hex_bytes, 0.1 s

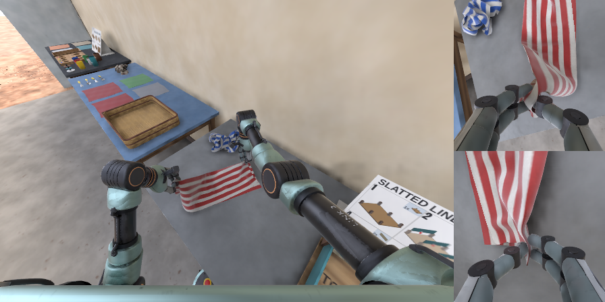R 96 612 483, 7 98 -17, -34 19 92, 0, tips 0 -9 147, 12 6 147, -12 8 149. L -201 518 307, 20 87 44, 32 37 -87, 0, tips 0 6 145, 12 -4 146, -12 -4 146. Base. Head 0 48. Camera 695, 0 74 67, 100 0 0

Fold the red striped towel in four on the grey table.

7FB7EF7E07E18117FDFFF8008008008008008008008008008008027F27F48197EFFFF800800800800800800800800800800800800800800
